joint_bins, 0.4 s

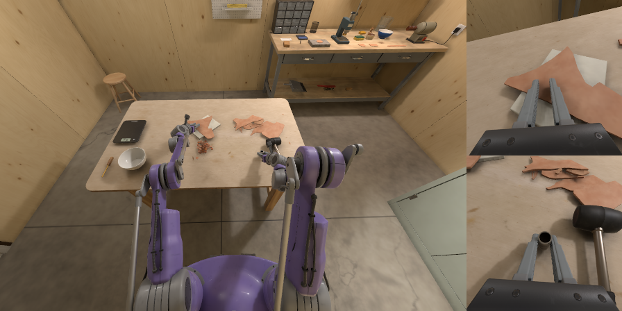R joints 8 43 154 27 42 145, 609 -193 28, 73 20 -66, 26 -97 0, 22. L joints 9 76 113 42 36 131, 875 237 31, 83 -25 -51, -29 -96 0, 20. Torso joints 322. Camera 29 -3 813, 59 -2 -81, -3 -100 0

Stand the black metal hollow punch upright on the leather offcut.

129 110 115 129 129 127 0 128 128 128 128 128 128 64 128
